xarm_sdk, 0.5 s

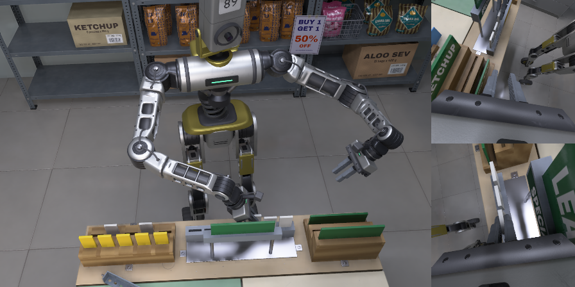R 498 41 114, 6 50 -87, 99 -12 0, 7. L 452 334 229, -1 -64 -77, -100 2 0, 24. Base. Camera 1230 -187 1322, -67 9 -74, 16 99 -2
right.set_servo_cartesian([497.7, 41.0, 114.0, -179.8, -29.9, 82.8])
right.set_gripper_position(55)
left.set_servo_cartesian([451.8, 334.3, 228.7, -179.9, -40.0, -91.1])
left.set_gripper_position(187)
base.move(0.0, 0.0, 0.0)

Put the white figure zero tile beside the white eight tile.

right.set_servo_cartesian([497.5, 41.0, 102.6, -179.8, -29.9, 82.7])
right.set_gripper_position(0)
base.move(-0.2, 0.0, 0.0)
